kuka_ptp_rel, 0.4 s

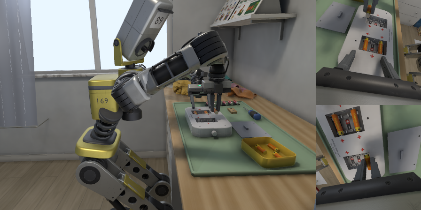R joints 123 21 -110 102 119 -78 -18, 392 -44 94, 0 1 -100, 100 2 0, 13. L joints 69 66 -66 121 117 -59 -44, 367 112 63, 0 -76 -65, -100 0 0, 70. Torso joints 232. Base. Camera 136 -999 383, 1 96 -27, 100 -2 -2

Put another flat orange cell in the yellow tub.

R: PTP_REL {A1 0.21, A2 15.84, A3 -4.37, A4 -1.59, A5 -3.92, A6 -4.71, A7 -18.65}
R: GRIP(0.0)
L: PTP_REL {A1 0.18, A2 0.00, A3 0.10, A4 0.00, A5 0.14, A6 -0.16, A7 0.13}
SET_torso({t1 -1.5})
